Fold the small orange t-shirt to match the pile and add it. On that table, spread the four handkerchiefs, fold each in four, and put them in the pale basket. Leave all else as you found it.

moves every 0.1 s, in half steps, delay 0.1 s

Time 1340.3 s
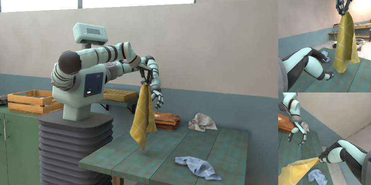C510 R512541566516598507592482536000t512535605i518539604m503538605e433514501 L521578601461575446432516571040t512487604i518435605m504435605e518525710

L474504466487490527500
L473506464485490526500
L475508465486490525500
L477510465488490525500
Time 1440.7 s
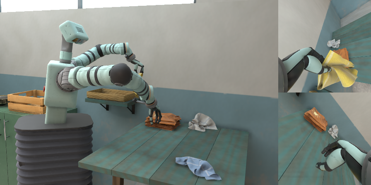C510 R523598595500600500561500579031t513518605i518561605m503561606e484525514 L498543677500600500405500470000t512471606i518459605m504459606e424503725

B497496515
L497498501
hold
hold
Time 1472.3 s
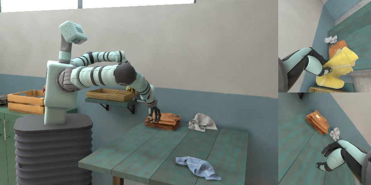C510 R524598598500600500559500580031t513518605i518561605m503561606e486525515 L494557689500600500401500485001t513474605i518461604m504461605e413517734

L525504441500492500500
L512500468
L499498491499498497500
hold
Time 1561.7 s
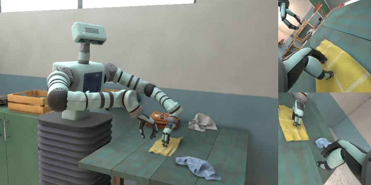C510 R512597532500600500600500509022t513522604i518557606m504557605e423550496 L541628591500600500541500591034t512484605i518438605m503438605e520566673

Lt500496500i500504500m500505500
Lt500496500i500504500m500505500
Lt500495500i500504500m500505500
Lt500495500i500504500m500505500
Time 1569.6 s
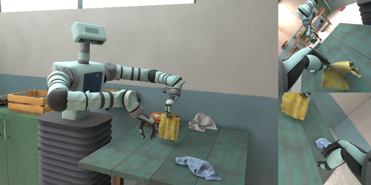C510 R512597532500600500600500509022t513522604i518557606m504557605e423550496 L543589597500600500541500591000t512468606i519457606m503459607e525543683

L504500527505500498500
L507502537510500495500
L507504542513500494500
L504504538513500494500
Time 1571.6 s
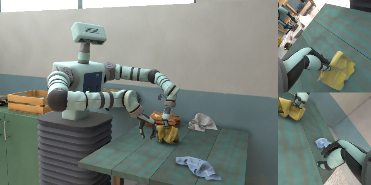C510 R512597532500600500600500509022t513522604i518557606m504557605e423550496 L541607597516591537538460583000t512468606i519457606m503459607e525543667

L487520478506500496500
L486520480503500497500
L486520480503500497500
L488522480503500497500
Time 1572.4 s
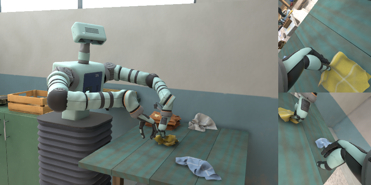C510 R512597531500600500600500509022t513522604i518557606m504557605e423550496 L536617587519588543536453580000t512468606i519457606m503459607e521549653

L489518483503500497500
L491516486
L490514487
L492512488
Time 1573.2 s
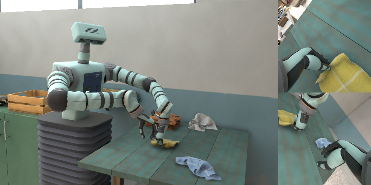C510 R512597531500600500600500509022t513522604i518557606m504557605e423550496 L533625581520587545536450579000t512468606i519457606m503459607e517553645

hold
hold
hold
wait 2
L500492506497500501500
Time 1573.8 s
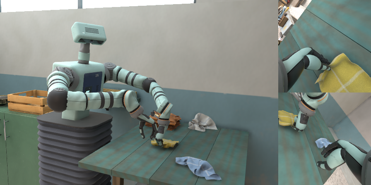C510 R512597531500600500600500509022t513522604i518557606m504557605e423550496 L533625580520587545536450579000t512468606i519457606m503459607e517553645

L502484511e506490511
L504476517493500502500e513484522
L507470520490500505500
L510468525490500505500
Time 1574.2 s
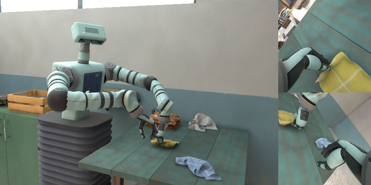C510 R512597531500600500600500509022t513522604i518557606m504557605e423550496 L534621583519589541537455581000t512468606i519457606m503459607e520550651

L510466525490500505500
L511464528489500506500
L512464530489500506500
L512462535489500506500
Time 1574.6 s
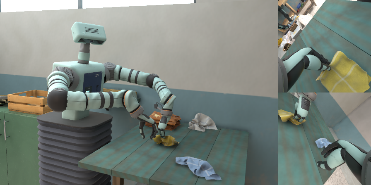C510 R512597531500600500600500509022t513522604i518557606m504557605e423550496 L537614588516593533538464585000t512468606i519457606m503459607e523548662

L514460536486500508500
L514460536486500508500
L513458533487500506500
L511454528487498506500
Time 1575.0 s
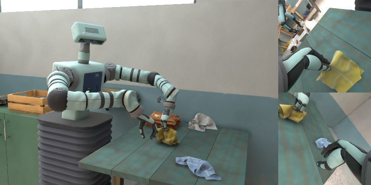C510 R512597532500600500600500509022t513522604i518557606m504557605e423550496 L540605595511597523540475588000t512468606i519457606m503459607e525545674

L510450525489496506500
L508444524487492506500
L507438522487486506500
L505434521487484506500
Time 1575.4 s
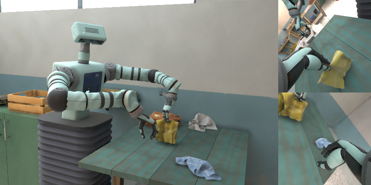C510 R513597532500600500600500509022t513522604i518557606m504557605e423550496 L542593600506599513535485593000t512468606i519457606m503459607e525541683

L503430520487484506500
L501430515487480506500e496466533
L499432513490478505500
L498430510495474502500
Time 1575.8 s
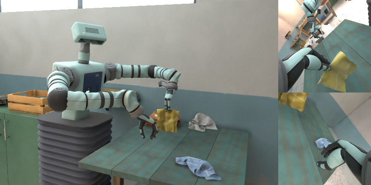C510 R512597532500600500600500509022t513522604i518557606m504557605e423550496 L542578603501600505521495598000t512468606i519457606m503459607e524534692

L498430510497470501500
L496432509497468501500
L496432509498468499500
L495430509498470499500
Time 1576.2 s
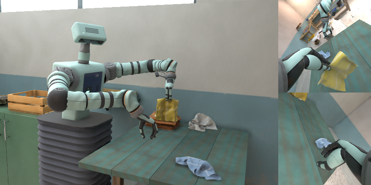C510 R512597532500600500600500509022t513522604i518557606m504557605e423550496 L542563605501600503496497600000t512467606i519457606m503459607e522524697

L495430509496470500500
L493428506496468500500
L493432506497470501500
L493444506500476500500
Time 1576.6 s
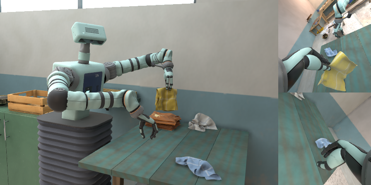C510 R512597532500600500600500509022t513522604i518557606m504557605e423550496 L541548606500600500473500596000t512467606i519457606m503459607e518514699

L494460504500484500500
L497478503498492499500
L497490501
hold
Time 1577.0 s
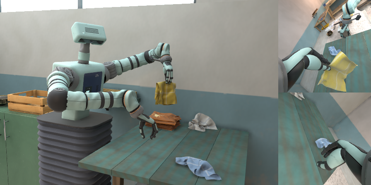C510 R512597532500600500600500509022t513522604i518557606m504557605e423550496 L541543607500600500465500594000t512467606i519457606m503459607e517511700

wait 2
B500500501
B498498508
B496496518
B494494530
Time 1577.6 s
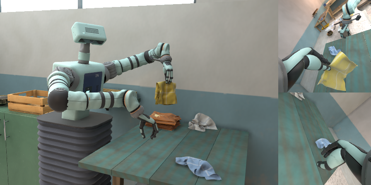C510 R514597533500600500599500511022t513522604i518557606m504557605e425550496 L541543609500600500464500593000t512467606i519457606m503459607e514511702

B491491541
B489489550
L496496500 B488487558
B486485565
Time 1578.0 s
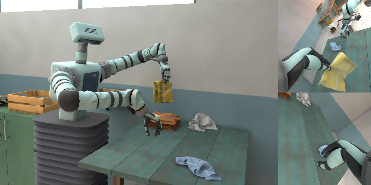C510 R520597546500600500597500524022t513522604i518557606m504557605e439550497 L536543624500600500451501587000t512467606i519457606m503459607e496511714

B485484571
B485483574
B485483575
B485483575
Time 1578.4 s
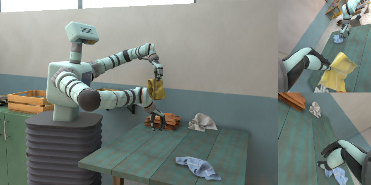C510 R527597567500600500589500545022t513522604i518557606m504557605e459550502 L526543647500600500433501574000t512467606i519457606m503459607e465511726

B485483574
B485484571
B486486564
B488487557
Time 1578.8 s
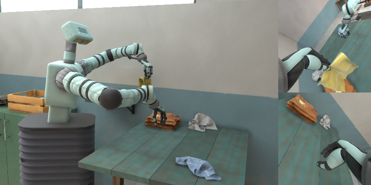C510 R529597590500600500577500564022t513522604i518557606m504557605e477550511 L510543668500600500418501558000t512467606i519457606m503459607e434511732

B490489549
B492492539
B494494529
B496496518
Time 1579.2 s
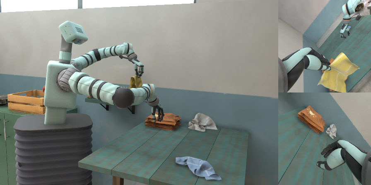C510 R528597604500600500567500574022t513522604i518557606m504557605e487550518 L498543679500600500411501546000t512467606i519457606m503459607e416511731

hold
L497498501500498500500
L497498501
L498496499500500500500
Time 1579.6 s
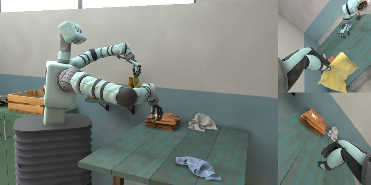C510 R527597607500600500565500576022t513522604i518557606m504557605e487550519 L496543680500600500410500543000t512467606i519457606m503459607e414511731

L496496499
hold
hold
hold
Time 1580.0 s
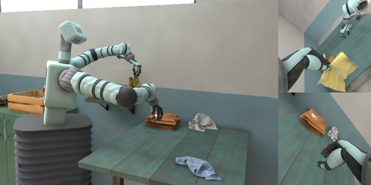C510 R527597607500600500565500576022t513522604i518557606m504557605e487550519 L496543680500600500410500543000t512467606i519457606m503459607e414511731

hold
hold
hold
hold
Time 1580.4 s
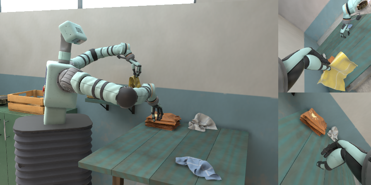C510 R527597607500600500565500576022t513522604i518557606m504557605e487550519 L496543680500600500410500543000t512467606i519457606m503459607e414511731

hold
hold
hold
L497496503
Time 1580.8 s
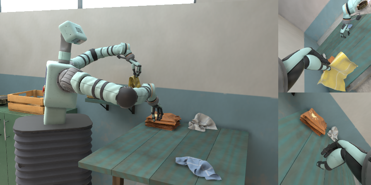C510 R527597607500600500565500576022t513522604i518557606m504557605e487550519 L496543680500600500410500543000t512467606i519457606m503459607e414511731

L492496516
L486494535
L478492556501500503500
L472492571503498503500
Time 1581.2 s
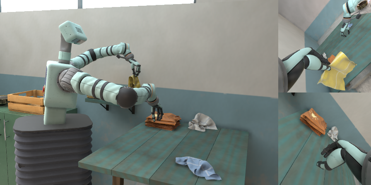C510 R527597607500600500565500576022t513522604i518557606m504557605e487550519 L493542688500600500410500543000t512467606i519457606m503459607e410512734

L468492576503498503500
L468492576
L468492571500498504500
L466494566
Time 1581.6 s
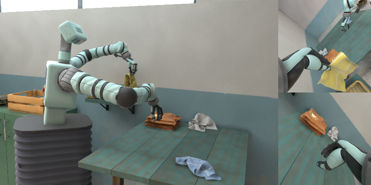C510 R527597607500600500565500576022t513522604i518557606m504557605e487550519 L486541705497600501409497542000t512467606i519457606m503459607e399513737

L465494563503500503500
L462494558503500503500
L458496552502498505500
L455496549
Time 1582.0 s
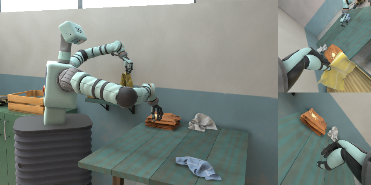C510 R527597607500600500565500576022t513522604i518557606m504557605e487550519 L478541718495600502409494541000t512467606i519457606m503459607e390513739

L452496546503500503500
L449498542503500503500
L445498541502500505500
L441498541
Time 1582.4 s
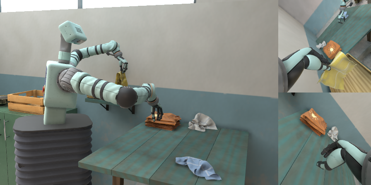C510 R527597607500600500565500576022t513522604i518557606m504557605e487550519 L467541728492600504409492541000t512467606i519457606m503459607e380513739

L438498543500500504500
L438498543502500505500
L439500541
L439500541503500503500
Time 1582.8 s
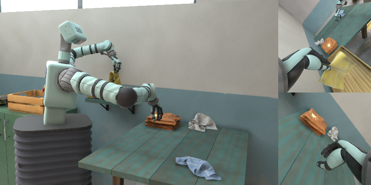C510 R527597607500600500565500576022t513522604i518557606m504557605e487550519 L453541738490599504409489541000t512467606i519457606m503459607e368512738

L440500539502500505500
L441500535
L445502532502500505500
L450502528
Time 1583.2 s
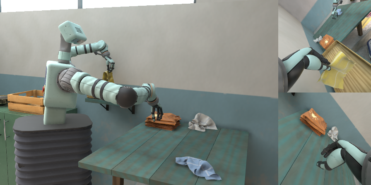C510 R527597607500600500565500576022t513522604i518557606m504557605e487550519 L440542747487599506410486541000t512467606i519457606m503459607e358511735

L455500523502500505500
L458502520
L464504516501500503500
L470506512503500503500
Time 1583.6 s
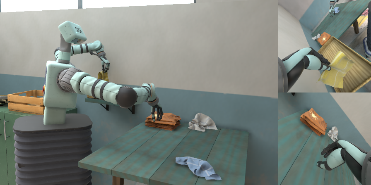C510 R527597607500600500565500576022t513522604i518557606m504557605e487550519 L431544752485599507410484541000t512467606i519457606m503459607e353510732

L473512509502498505500e488506498
L476520508
L480526507501500503500
L483528506
